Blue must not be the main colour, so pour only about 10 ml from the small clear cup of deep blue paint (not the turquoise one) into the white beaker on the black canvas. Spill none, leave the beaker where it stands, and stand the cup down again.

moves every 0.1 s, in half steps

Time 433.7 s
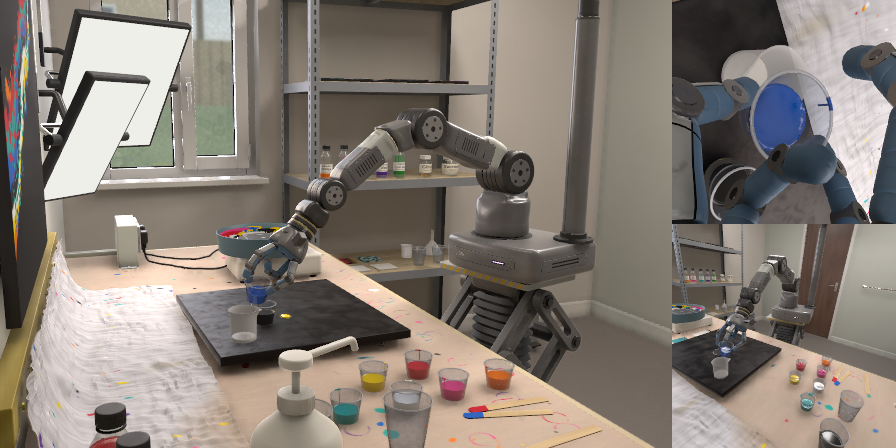C510 R462587567442575467427471562043t500472623i550500623m500529625r517500579e548511615

R460496523518484512500
R471496517513488509500
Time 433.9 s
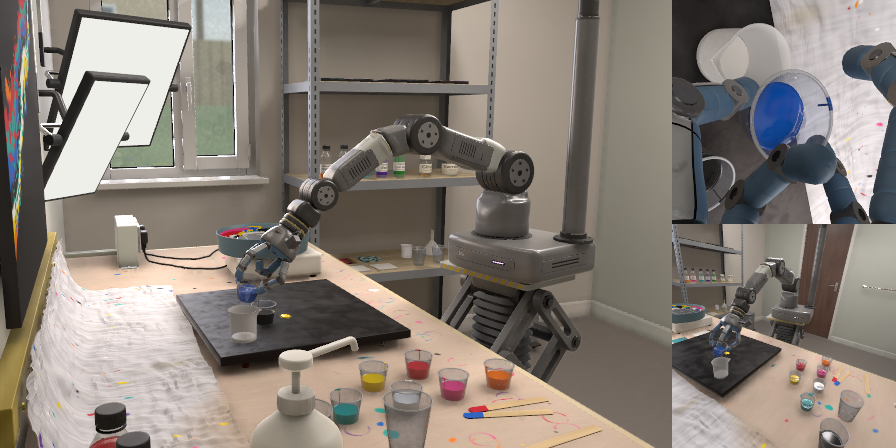C510 R458586569441574469425464555043t500472623i550500623m500529625r517500579e546514616

R483496510508492506500
R493498507
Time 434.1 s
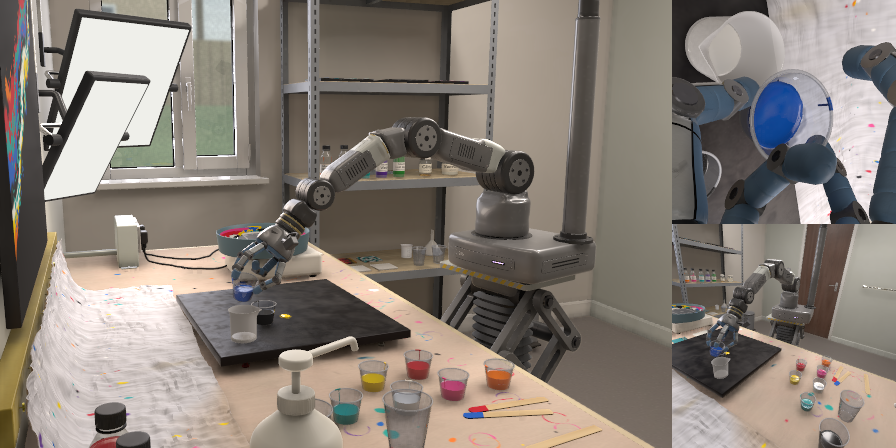C510 R456586570441574469424461552043t500472623i550500623m500529625r517500579e545516617

hold
R501496503500500500500
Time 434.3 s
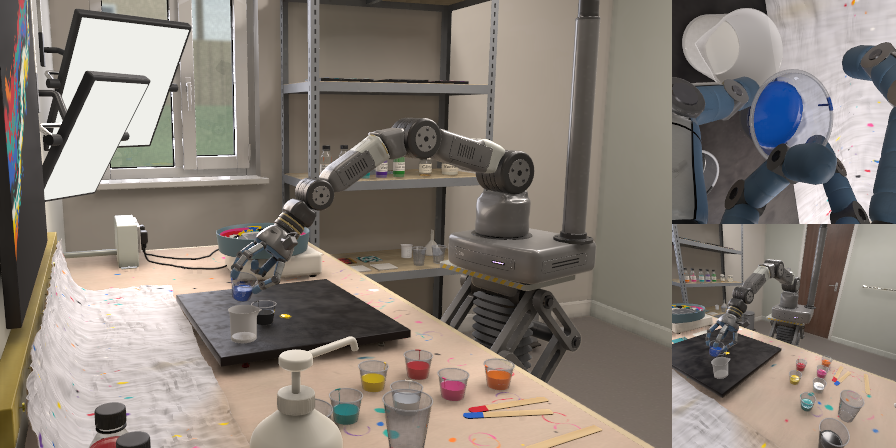C510 R456586570441574469424461552043t500472623i550500623m500529625r517500579e545516617

R502496501
hold
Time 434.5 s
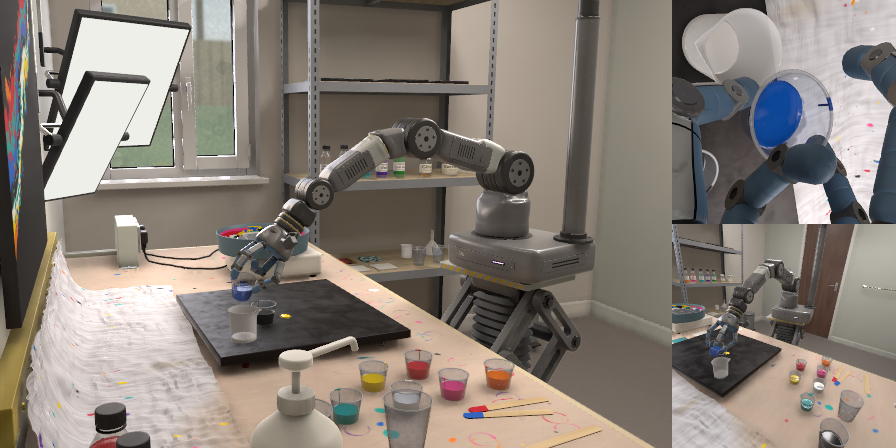C510 R456586570441575469424461552043t500472623i550500623m500529625r517500579e545516617

R502498501
hold
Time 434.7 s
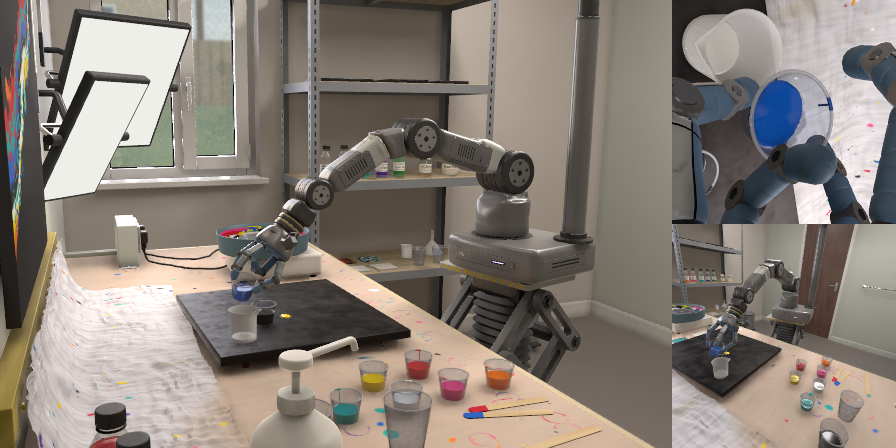C510 R456586570441575469424461552043t500472623i550500623m500529625r517500579e545516617

hold
R502498501
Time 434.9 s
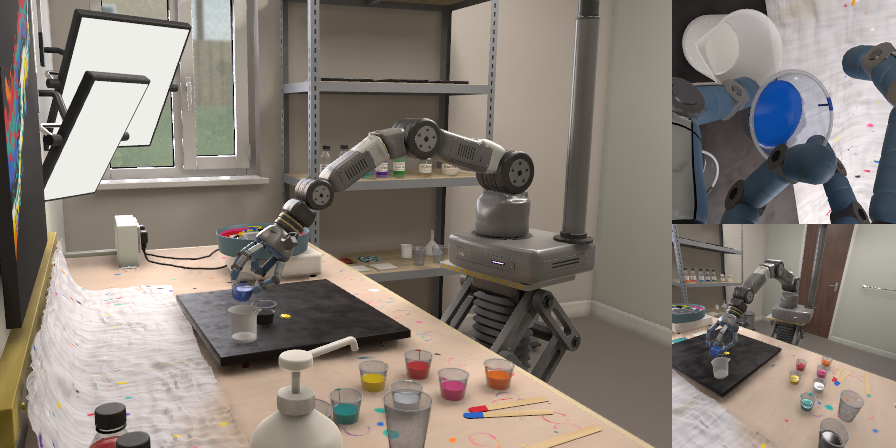C510 R456586570441575469424461552043t500472623i550500623m500529625r517500579e545516617

hold
hold
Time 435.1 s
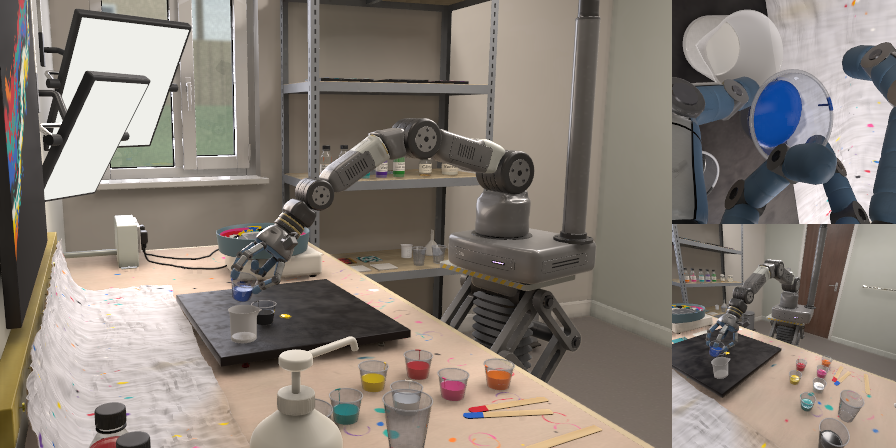C510 R456586570441575469424461552043t500472623i550500623m500529625r517500579e545517617

hold
hold
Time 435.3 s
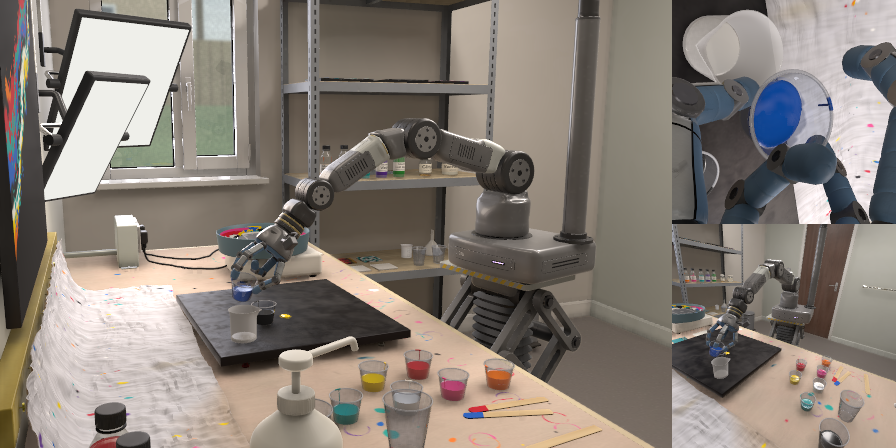C510 R456586570441575469424461552043t500472623i550500623m500529625r517500579e545517617

hold
hold
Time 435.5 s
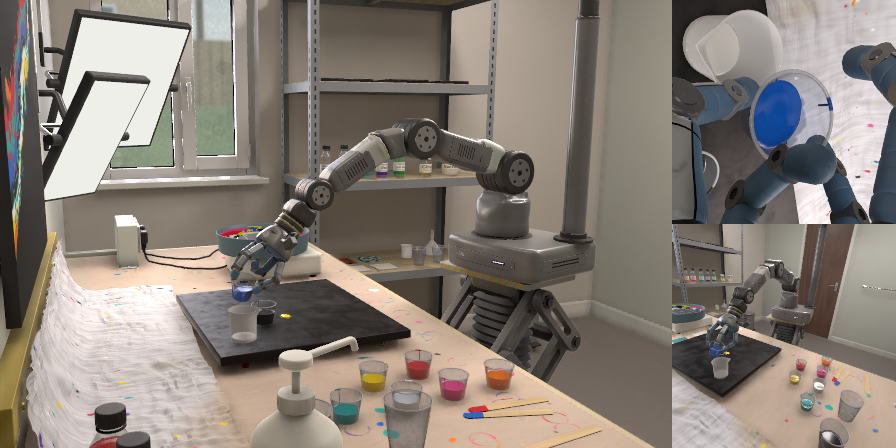C510 R456586570441575469424461552043t500472623i550500623m500529625r517500579e545517617

hold
hold
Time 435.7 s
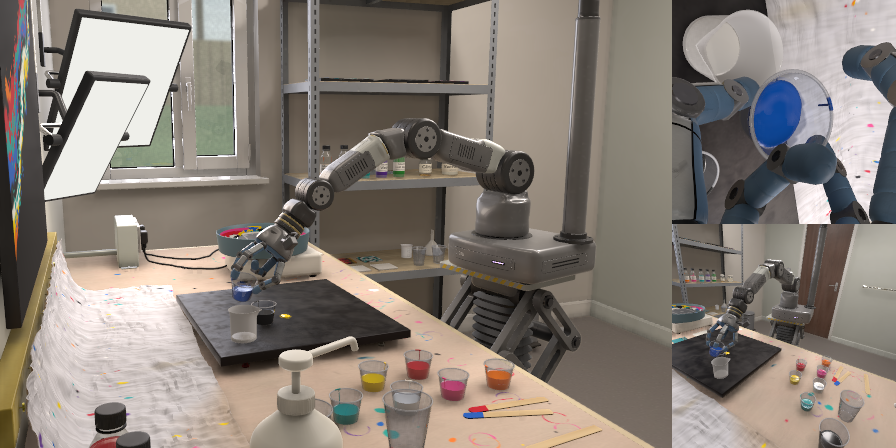C510 R456586570441575469424461552043t500472623i550500623m500529625r517500579e545517617

R502496501503496502500
R499496502507490505500
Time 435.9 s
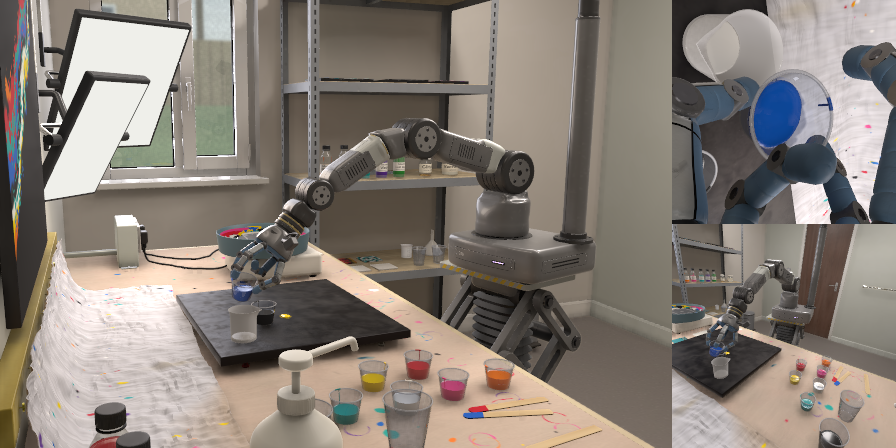C510 R456586570441574469423459550043t500472623i550500623m500529625r517500579e545517617

R497496501514482507500
R494498501522474510500
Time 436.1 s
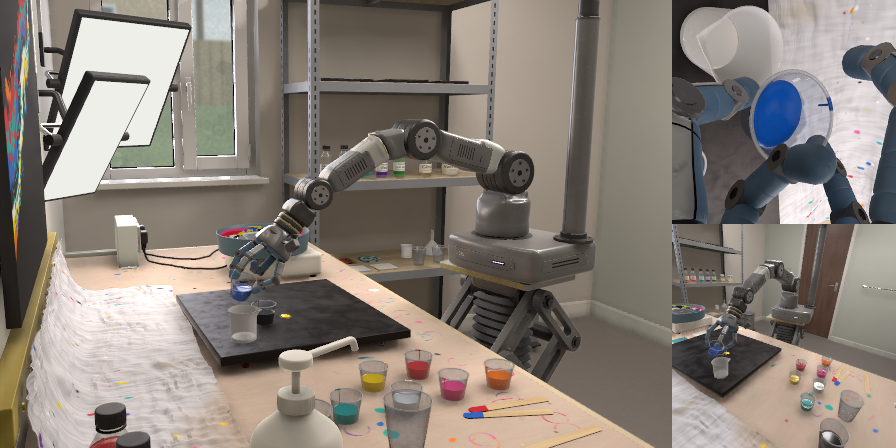C510 R455586569441575469421454540043t500472623i550500623m500529625r517500579e545517617

R492498497525468513500
R491496496526466515500
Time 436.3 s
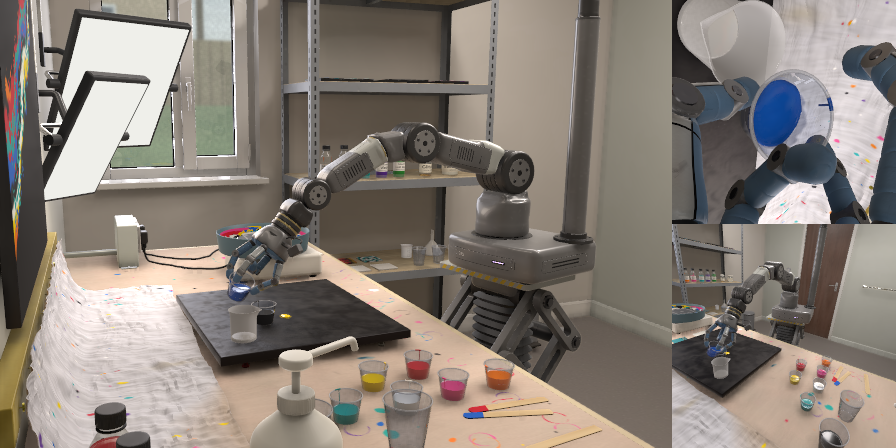C510 R454586569441575469419446525043t500472623i550500623m500529625r517500579e545519616

R493496495527464514500
R493498495527464514500
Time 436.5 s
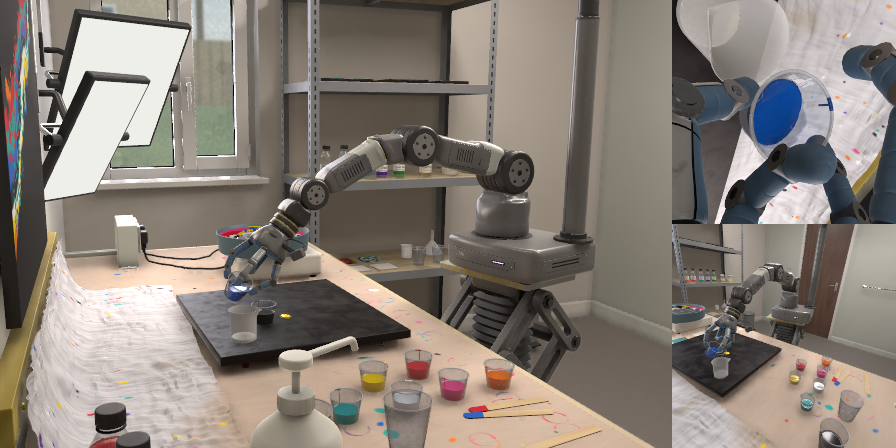C510 R453586568441575469420441508043t500472623i550500623m500529625r517500579e544521616

R495498494527464517500
R495498494527464517500
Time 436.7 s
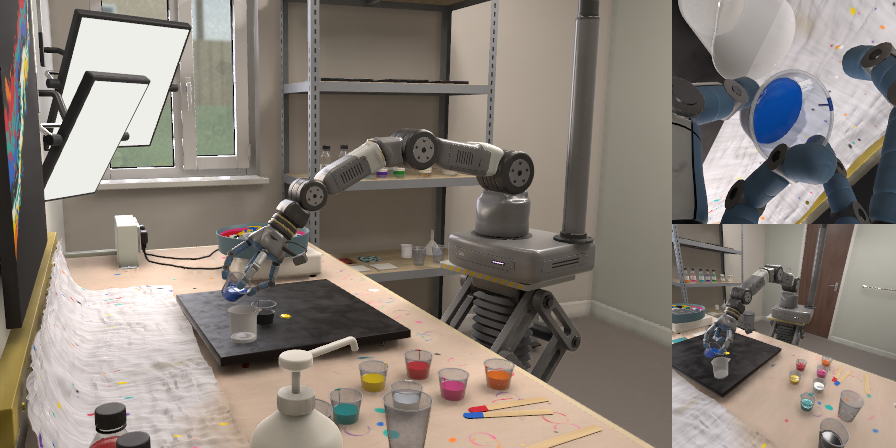C510 R452586567441574469424436490043t500472623i550500623m500529625r517500579e544522616

R496498492527466514500
R497500493527466514500
